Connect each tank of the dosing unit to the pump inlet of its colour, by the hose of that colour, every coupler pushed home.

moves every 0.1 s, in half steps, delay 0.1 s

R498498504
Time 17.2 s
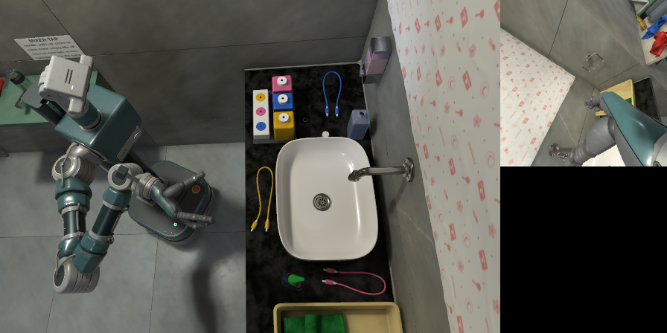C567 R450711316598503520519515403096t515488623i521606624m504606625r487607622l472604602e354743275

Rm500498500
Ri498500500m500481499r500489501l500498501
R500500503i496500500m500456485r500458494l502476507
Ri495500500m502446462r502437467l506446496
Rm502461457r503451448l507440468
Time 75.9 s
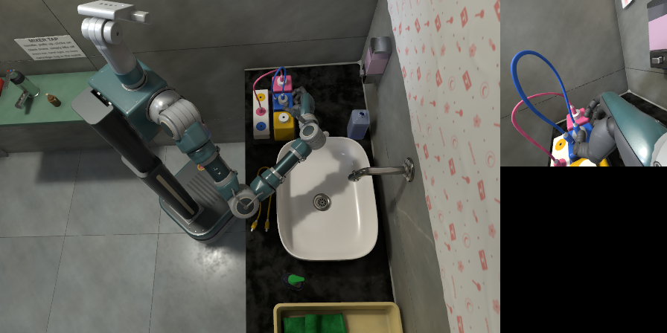C567 R508785433440556557554476581015t517526606i518568608m506544574r490540566l479539559e463786337

R495470471512486447500
R492474473512484447500
R492474473512484447500
R490474475513484449500
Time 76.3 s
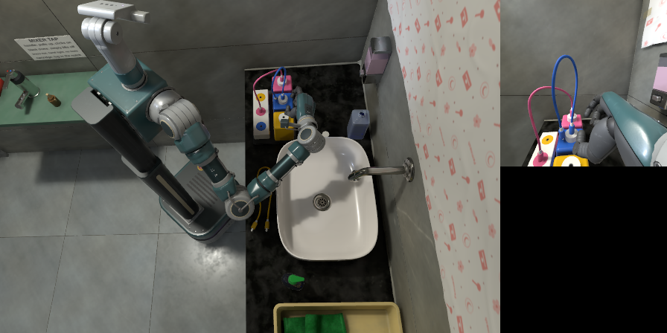C567 R508780427459571557531452582015t517526606i518568608m506544574r490540566l479539559e460788336

R490476475513484449500
R490478475512482450500
R490478475512484450500
R491480479511486456500
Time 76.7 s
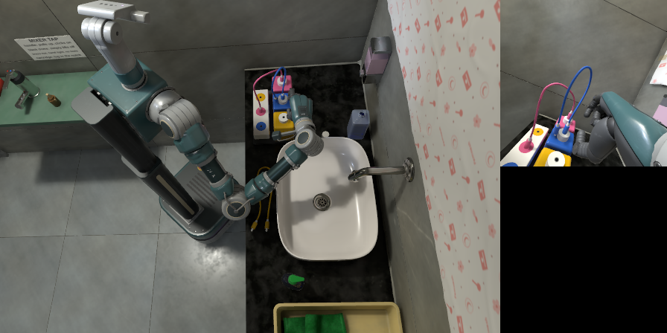C567 R507776422479577560501439579015t517526606i518568608m506544574r490540566l479539559e457790338

R491484482510488461500
R495488487506490472500
R495492491504494482500
R496494495503496490500
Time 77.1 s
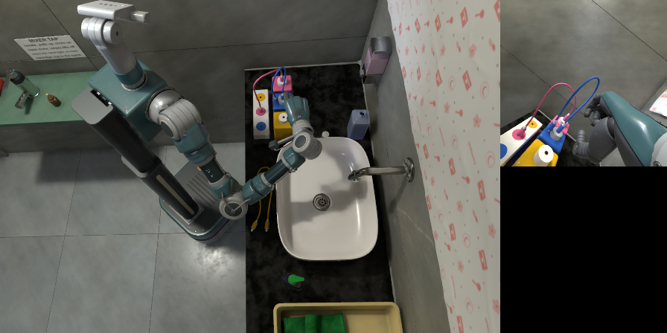C567 R507773419491577563483436575015t517526606i518568608m506544574r490540566l479539559e456792339

hold
hold
hold
B498503498
B492512493
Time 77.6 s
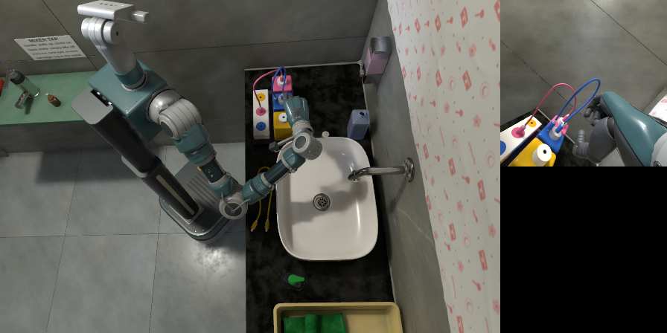C567 R507773418492577564481436574015t517526606i518568608m506544574r490540566l479539559e456792339

B484526484
B477540476
R488496501 B473548471
B471551470
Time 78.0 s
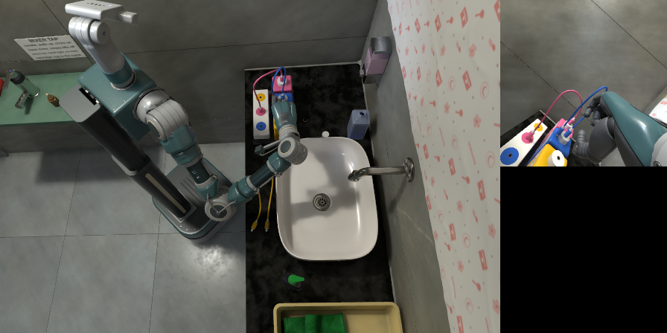C567 R491772414496577564485436575015t517526606i518568608m506544574r490540566l479539559e435792338

B472548472
B476541476
B483530482
B491516490
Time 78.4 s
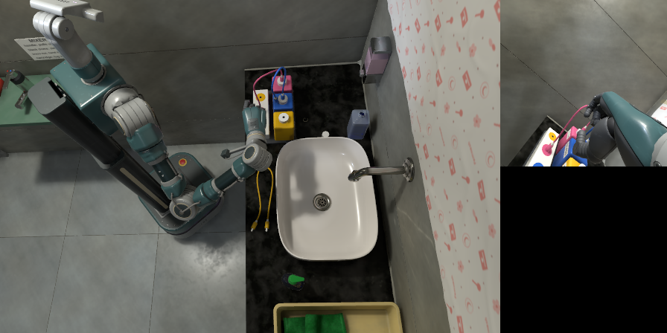C567 R471772411501577564490436576015t517526606i518568608m506544574r490540566l479539559e411792339

hold
hold
hold
hold
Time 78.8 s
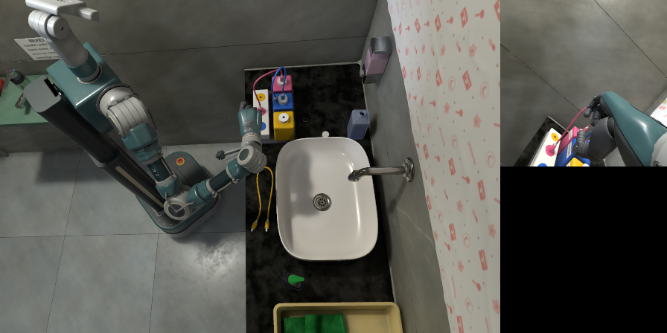C567 R472773411501576564491436576015t517526606i518568608m506544574r490540566l479539559e410792339

hold
hold
hold
hold
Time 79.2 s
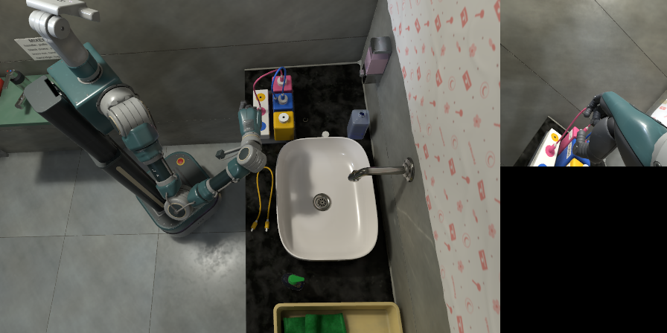C567 R471773411501577564491436576015t517526606i518568608m506544574r490540566l479539559e409792339

hold
R502504509500498490500
R508510517501496479500
R515518526503496465500
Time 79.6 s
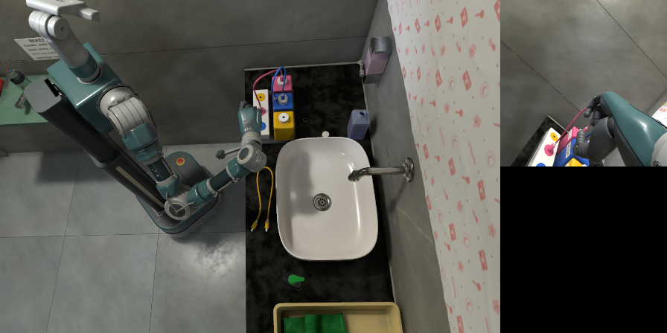C567 R472774412506576565485437576015t517526606i518568608m506544574r490540566l479539559e410793341

R519524531504494456500
R523526536503494449500
R525530539504494446500
R526532540503492445500
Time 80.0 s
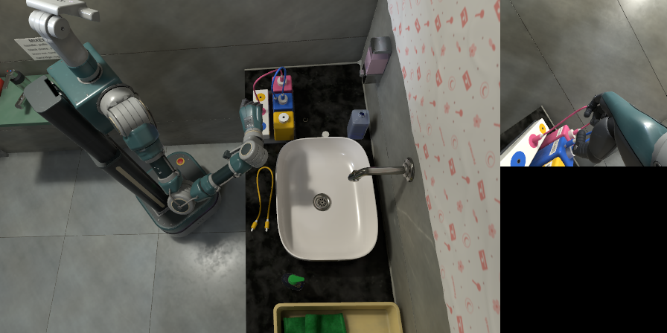C567 R478779420528568567461444573015t517526606i518568608m506544574r490540566l479539559e410798348

R526532540503492445500
R526530540504494444500
R526530540504494444500
R526532540501494443500
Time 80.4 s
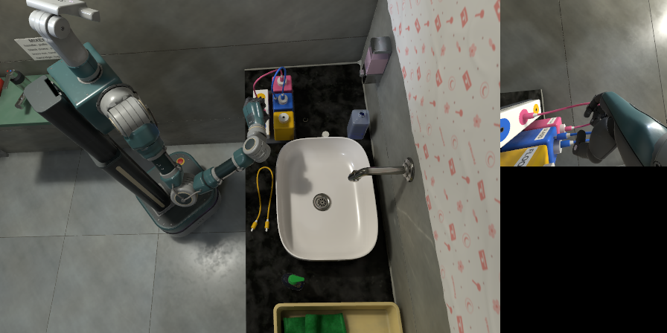C567 R485786428549551571438463569015t517526606i518568608m506544574r490540566l479539559e409802356

R527532537501494446500
R524528534502494450500
R519522531502496458500
R513516523501498469500
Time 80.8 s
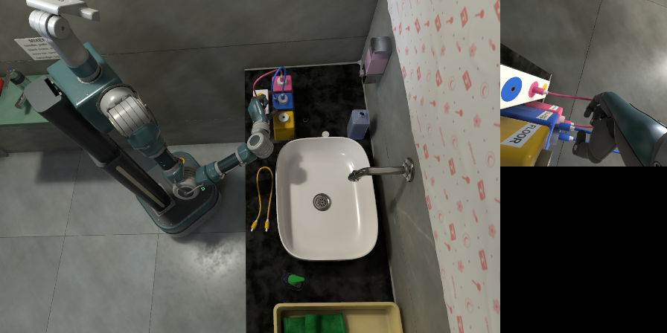C567 R491791436560530574426486566015t517526606i518568608m506544574r490540566l479539559e409805363

R507510515498498478500
R502504506
R498500501500500497500
hold
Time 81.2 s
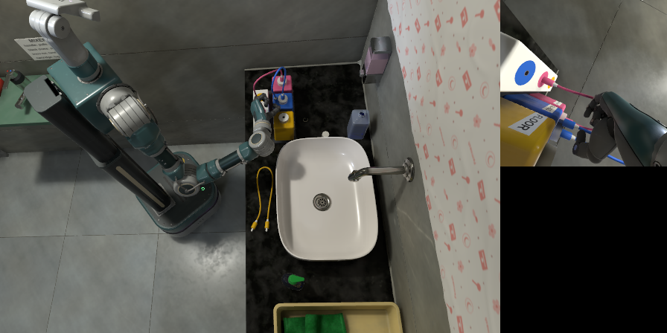C567 R492792438562524574425494565015t517526606i518568608m506544574r490540566l479539559e409806365

hold
R505500509500500497500t500502499i500498499
R512500519501502494500t501507498i501493497m500500498r500500498l500500499
R517502525501502494500t500502499i500497499m500500499r500499500l501500500
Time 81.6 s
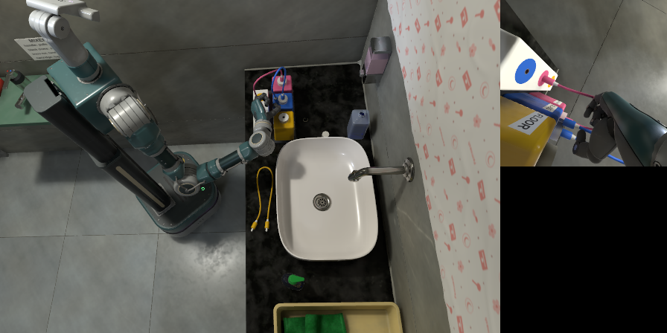C567 R494792440563523574425495566011t517528606i518565607m506544574r490540565l479539559e410806366

R516502523499500496500t501507498i501494498m500500498r500500498l500500499
R514502517t500498501i499502501m500500501r500500501l500500501
R508502514i499503502
hold
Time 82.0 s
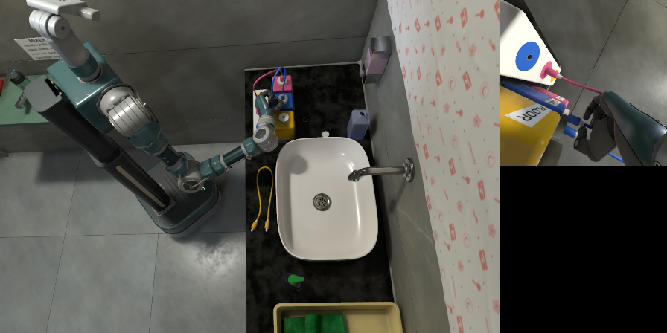C567 R497793444564522574425496566009t518530606i518564607m506544574r490540566l478539559e413805369

hold
R497498500
hold
Rt500502501i501497500
R498498501496500501500t500505501i501495500
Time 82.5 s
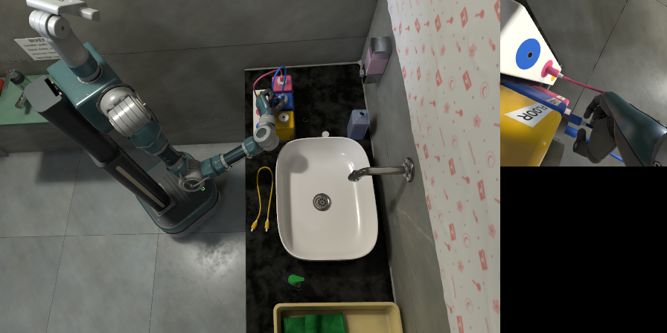C567 R497793444564522574425496566010t518529606i518565608m506544574r490540566l478539560e413805369

R498498501491502505500t500504500i501495500
Rt500503500i500495500
R497498502i500495500
Rt500502500i501495500
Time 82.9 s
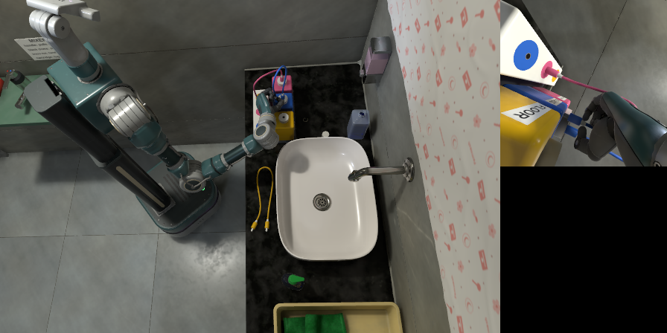C567 R497793444564526572426497567003t518533607i518559608m506544574r490540566l478539560e414805368

Rt500503500i501494500
Ri501495499
Rt500502498i500497498
Rt501509495i502490494m500500498r500500498l500500498
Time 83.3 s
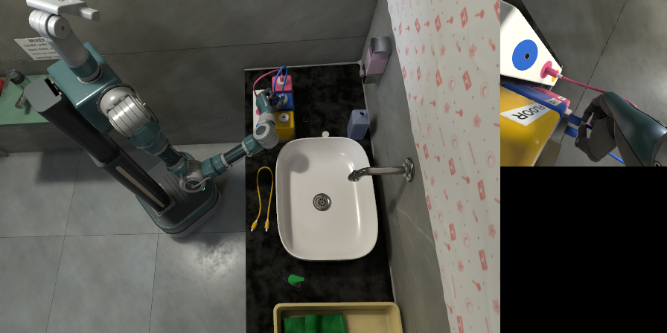C567 R497793444564526572426497567000t518535607i519555609m506544574r490540566l478539560e414805368

Rt502515491i503485490m500500497r500500497l501500497
Rt502516491i502484489m500500497r500500497
Rm500500497r500500497l501501497
Rt501511495i502488493m500500497r500500497
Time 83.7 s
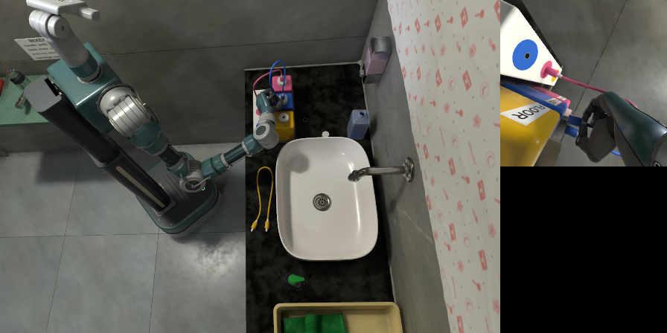C567 R497793444564526572426497567000t518537605i519553608m506544570r490540562l479540556e414805368

Rt500506497i501492496m500500497r500500497l500500498
Rm500500497r500500497l500500498
Rt501507497m500500497l500500498
Rm500500497r500501497l500501498
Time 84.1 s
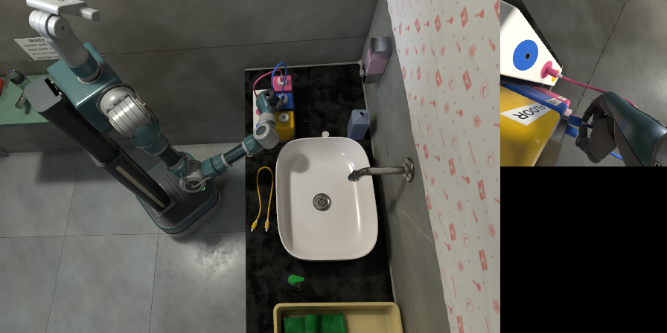C567 R497793444564526572426497567000t517536606i519553608m507544566r490540559l479540553e414805368

R496492498
R494478492498500501500m500501498l500501498
R486472478m500501498r499501499
R470484458494502502500
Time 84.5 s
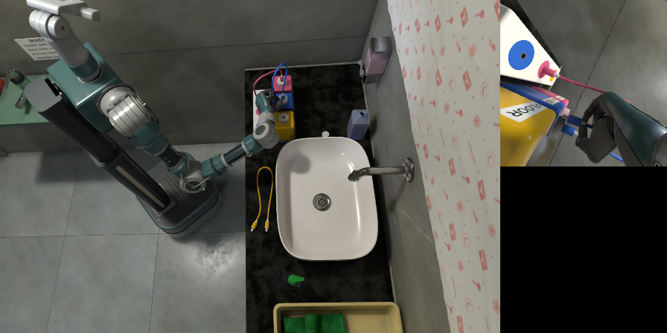C567 R496790442564527572426497567000t517536606i519553608m507545563r490541557l478541551e415804366

R454508447491506502500
R443536453488508501500r500502499l500501500
R442554464490508503500
R452560474491506502500
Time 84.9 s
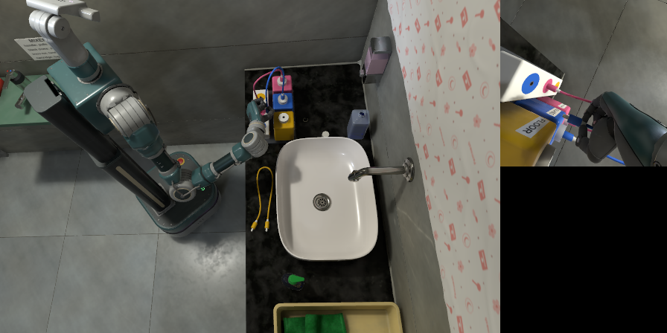C567 R486797432567534567429501570000t517536606i519553608m507545563r490543556l478542551e402805358

R465554481493506501500
R480542490494504502500
R489526496
R496512498
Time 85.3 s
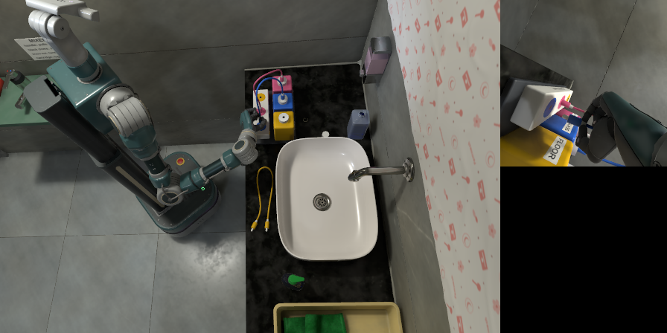C567 R481806429568537564431503572000t517536606i519553608m507545563r490543556l478542551e394806357

hold
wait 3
R498498501
R500498503
hold
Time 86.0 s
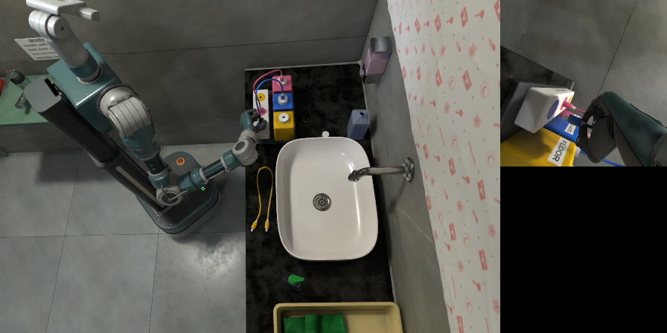C567 R481806429568537564431503572000t517536606i519553608m507545563r490543556l478542551e394806357

hold
hold
R497506502
R495514506
R493520508
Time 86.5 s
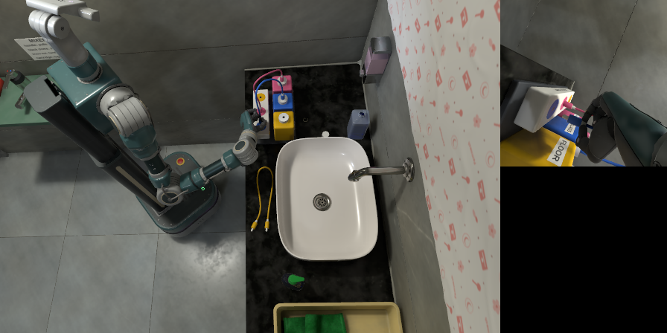C567 R481807430568537564431503572000t517536606i519553608m507545563r490543556l478542551e393807357

R495520506
R497516502
R498510501
hold
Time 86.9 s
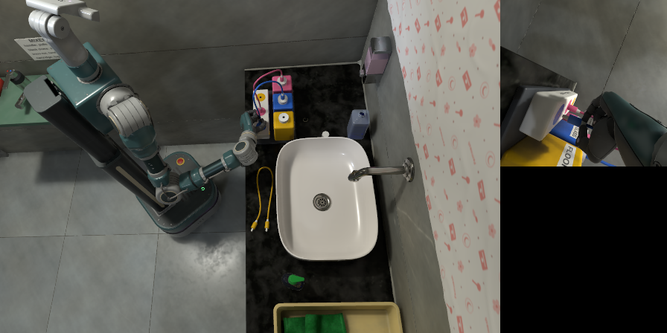C567 R481811431568537564431503572000t517536606i519553608m507545563r490543556l478542551e392807358

hold
hold
R497502500
R497504500
R497508500
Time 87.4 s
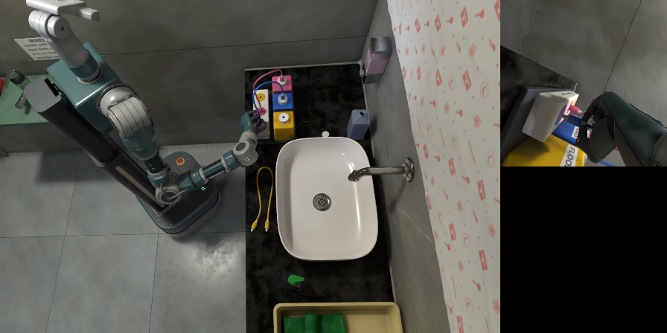C567 R481812431568537564431503572000t517536606i519553608m507545563r490543556l478542551e392807358

R497508500
R499508496501500502500
R499508493
R501514492501502502500t501509496i502490494
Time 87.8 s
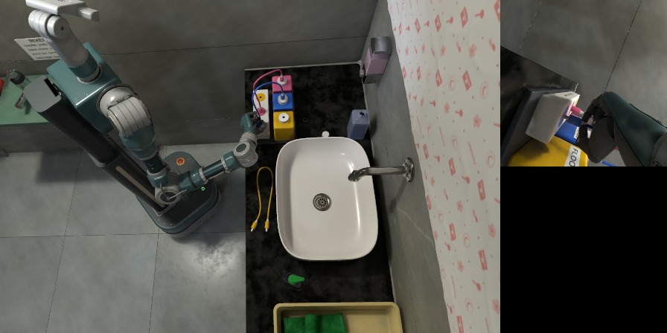C567 R481813430568537564431502572000t517536606i519554609m507545563r490543556l478542551e392807358

R501524494t502511495i502489493
R502532496t502513494i502487492
R502536496t502514493i502485490
R502538493t503514492i502483488
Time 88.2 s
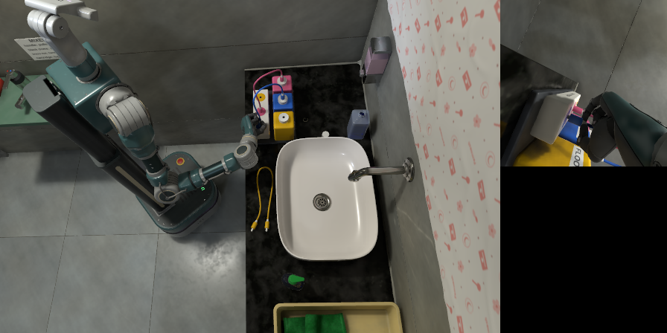C567 R481815430568535564431501573000t515538605i519555609m507545563r490543556l478542551e391807359

R504538492t504514492i503482488
R503532495
hold
R502532496
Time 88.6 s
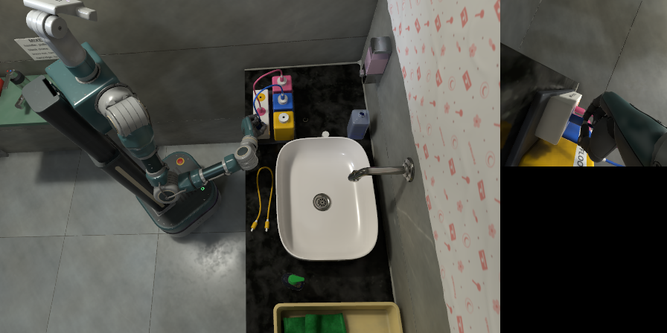C567 R481816429568536564431500573000t515538605i519555609m507545563r490543556l478542551e391807359

hold
R502530496
R500520497
R498508501
R498502501
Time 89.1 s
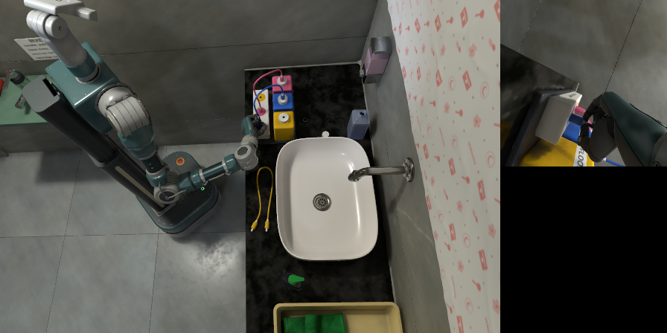C567 R481816429568537564431500573000t516538605i519555609m507545563r490543556l478542551e391807359

R498498501
R498498501
hold
R497498500
hold
Ri504483488
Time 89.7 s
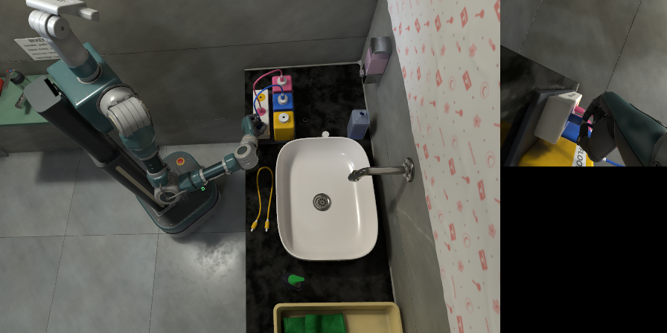C567 R481815429568537563431501573000t517538605i519554609m507545563r490543556l478542551e391807358

Rt502508495i502490492m500500502r500499502l500499501
Rt501498501i500503497m500499506r500499503l501498505
Rt500489501i498512498m500498508r500498508
Rt499488502i497513499m500500506r500499505l500499503
Rm500500506l500500502
